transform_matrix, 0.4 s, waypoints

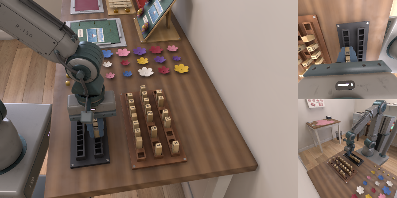R 366 -8 43, 1 0 -100, -98 -19 -1, 13. Camera 495 -490 611, 1 73 -68, 100 1 3
matrix: 0.189 -0.982 0.006 0.366 -0.982 -0.189 -0.004 -0.008 0.005 -0.006 -1.000 0.043; gripper: 0.013

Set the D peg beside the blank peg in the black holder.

matrix: 0.189 -0.982 0.007 0.366 -0.982 -0.189 -0.003 -0.008 0.005 -0.006 -1.000 0.041; gripper: 0.028
